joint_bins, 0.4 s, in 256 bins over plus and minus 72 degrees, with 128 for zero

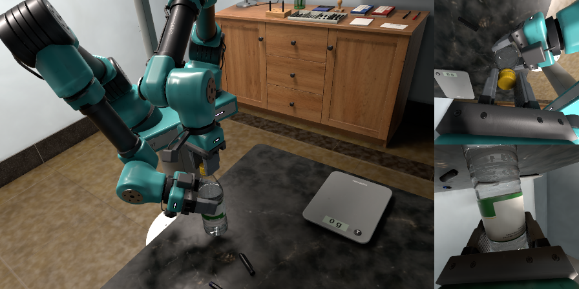R joints 14 41 133 -62 -54 -10, 587 -199 114, 60 74 -32, -78 63 0, 56. L joints -43 56 80 -17 59 153, 586 -201 221, 0 1 -100, -99 -16 0, 30. Camera 1107 -494 688, -69 44 -57, 60 80 -11

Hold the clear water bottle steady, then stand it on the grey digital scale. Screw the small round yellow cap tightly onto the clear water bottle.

128 128 128 128 128 128 139 128 128 128 129 128 48 56
